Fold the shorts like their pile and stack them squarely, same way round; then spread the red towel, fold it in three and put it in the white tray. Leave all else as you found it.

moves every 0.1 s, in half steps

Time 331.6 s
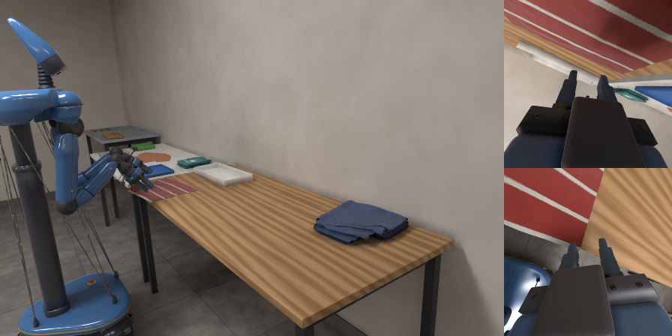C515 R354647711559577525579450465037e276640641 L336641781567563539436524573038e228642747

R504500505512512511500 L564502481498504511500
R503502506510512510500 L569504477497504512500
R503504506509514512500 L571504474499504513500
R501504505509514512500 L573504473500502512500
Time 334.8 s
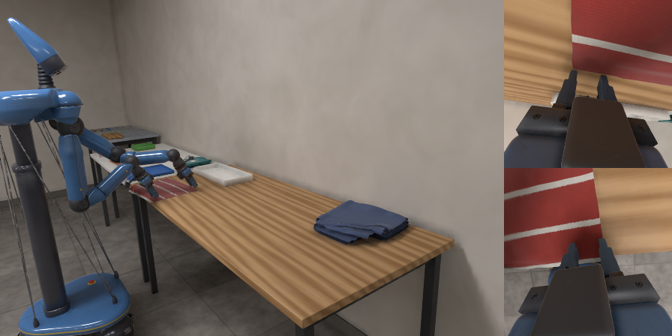C515 R358659719534590527561500420037e285642654 L406659757538588530439500579038e304603743

R502522497 L500524500
R501518498 L500518500
R501514498 L500514500
R500508500 L500508500
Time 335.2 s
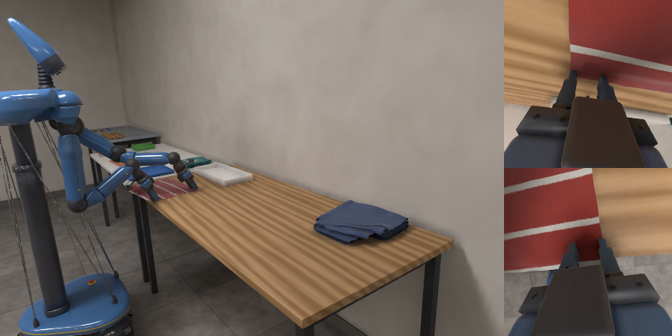C515 R358663718535590527561500421037e284642652 L406663757538587530438500579038e305602743

hold
hold
R500506500500500500496 L500504500500498500495
hold
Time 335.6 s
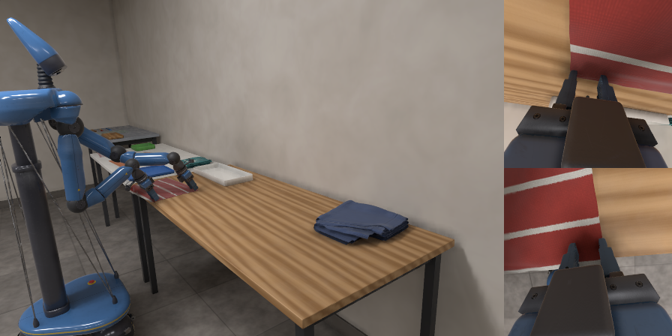C515 R358663718535589527561500420037e284642652 L406663757538587530438500578038e305602743

hold
hold
R501506498499500502497
hold
